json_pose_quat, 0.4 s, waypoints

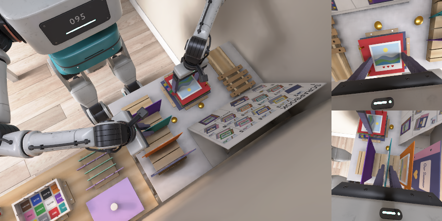R 498 12 126, -3 43 -90, 100 -6 -6, 17. L 395 273 43, 0 0 -100, -5 -100 0, 107. Base. Camera 664 -62 859, -25 22 -94, 57 82 4
{"right": {"position": [0.498, 0.012, 0.126], "rotation": [0.172, -0.715, -0.664, -0.139], "gripper": 0.017}, "left": {"position": [0.395, 0.273, 0.043], "rotation": [0.001, -1.000, 0.025, 0.002], "gripper": 0.107}, "base": [0.000, 0.000, 0.000]}

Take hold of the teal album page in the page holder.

{"right": {"position": [0.498, 0.012, 0.127], "gripper": 0.000}, "left": {"gripper": 0.122}}
